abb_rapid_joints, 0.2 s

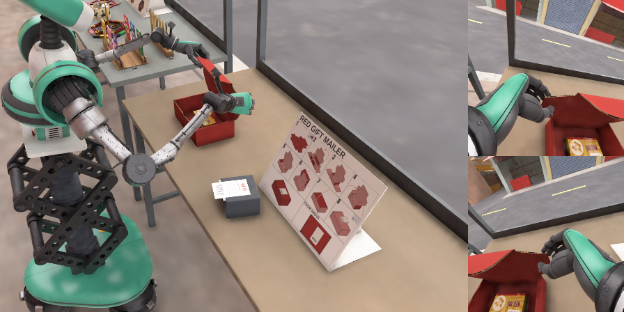R joints 35 39 -18 100 55 -52 55, 623 -174 189, 23 75 -62, 96 -28 3, 22, tips 15 28 124, 21 65 125, 4 66 125, -12 65 121, -28 67 109. L joints 35 37 -18 100 54 -52 55, 625 165 187, 23 -76 -61, -96 -27 -2, 20, tips 15 -29 124, 21 -64 125, 4 -64 125, -12 -65 121, -28 -67 109. Torso joints 243. Base. Camera -48 -1544 1111, 34 72 -61, 90 -43 0
T_ROB_R: MoveAbsJ [34.9,38.9,-18.2,100.1,54.9,-51.6,55.0], vmax, fine, tool0;
T_ROB_R: g_MoveTo 22.1;
T_ROB_R: Set_thumb [15.2,28.4,124.1];
T_ROB_R: Set_index [20.8,65.3,125.3];
T_ROB_R: Set_middle [4.3,65.7,125.1];
T_ROB_R: Set_ring [-12.3,64.8,121.4];
T_ROB_R: Set_little [-27.7,66.5,109.3];
T_ROB_L: MoveAbsJ [35.4,37.3,-18.5,99.5,54.1,-52.1,55.0], vmax, fine, tool0;
T_ROB_L: g_MoveTo 20.0;
T_ROB_L: Set_thumb [15.1,-29.3,124.1];
T_ROB_L: Set_index [21.1,-64.1,125.3];
T_ROB_L: Set_middle [4.3,-64.4,125.3];
T_ROB_L: Set_ring [-12.4,-64.8,121.4];
T_ROB_L: Set_little [-28.1,-66.6,109.3];
Set_torso [242.9];
Set_base [0.0,0.0,0.0];

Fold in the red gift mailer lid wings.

T_ROB_R: MoveAbsJ [33.2,39.6,-17.6,102.3,54.4,-51.6,56.2], vmax, fine, tool0;
T_ROB_R: g_MoveTo 13.9;
T_ROB_R: Set_thumb [15.2,31.4,124.1];
T_ROB_R: Set_index [20.8,60.3,125.3];
T_ROB_R: Set_middle [4.3,60.7,125.1];
T_ROB_R: Set_ring [-12.3,59.8,121.4];
T_ROB_R: Set_little [-27.7,61.5,109.3];
T_ROB_L: MoveAbsJ [33.8,37.9,-18.0,101.6,53.6,-52.2,56.1], vmax, fine, tool0;
T_ROB_L: g_MoveTo 14.6;
T_ROB_L: Set_thumb [16.1,-37.3,122.1];
T_ROB_L: Set_index [21.1,-61.1,124.3];
T_ROB_L: Set_middle [4.3,-63.4,124.3];
T_ROB_L: Set_ring [-12.4,-59.8,121.4];
T_ROB_L: Set_little [-27.1,-61.6,109.3];
Set_base [0.1,0.0,0.0];
